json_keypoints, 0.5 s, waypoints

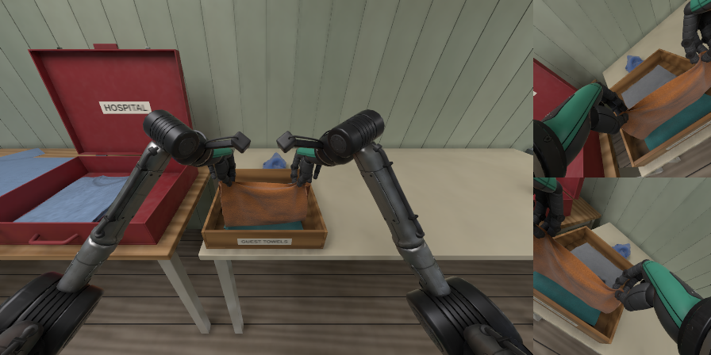R 548 -89 215, 12 9 -99, 98 14 13, 0, tips 17 43 123, 27 55 125, 3 58 125, -13 50 121, -27 53 109. L 549 101 215, 12 -9 -99, -98 13 -13, 1, tips 16 -43 122, 19 -61 126, 4 -58 125, -13 -52 122, -28 -54 110. Base. Head 0 25. Camera 160 0 490, 83 0 -56, 0 -100 0
{"right": {"points": [533.7, -98.8, 334.2, 538.1, -90.0, 214.2, 557.8, -87.2, 216.8], "thumb": [17.3, 43.0, 122.6], "index": [27.5, 55.1, 125.3], "middle": [3.2, 57.6, 125.0], "ring": [-12.6, 50.4, 121.4], "little": [-27.4, 52.9, 109.3]}, "left": {"points": [533.9, 111.3, 333.2, 538.3, 102.3, 213.2, 559.1, 99.5, 216.0], "thumb": [15.5, -43.4, 122.0], "index": [19.1, -61.0, 125.9], "middle": [3.6, -58.1, 125.4], "ring": [-12.7, -52.3, 121.7], "little": [-27.8, -54.4, 109.6]}, "base": [0.0, 0.0, 0.000], "head": [0.002, 0.439]}

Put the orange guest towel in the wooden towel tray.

{"right": {"points": [520.7, -98.1, 295.3, 516.9, -90.2, 175.2, 536.7, -87.3, 176.5], "thumb": [20.0, 75.5, 103.7], "index": [19.4, 36.4, 116.4], "middle": [4.9, 45.9, 119.3], "little": [-27.3, 53.3, 109.3]}, "left": {"points": [521.2, 110.4, 294.5, 517.3, 102.3, 174.4, 537.1, 99.7, 175.6], "thumb": [19.6, -74.5, 104.9], "index": [20.1, -36.2, 116.0], "middle": [4.6, -46.9, 120.3], "ring": [-12.7, -51.3, 121.7], "little": [-27.8, -53.6, 109.5]}, "base": [0.0, 0.1, 0.000]}
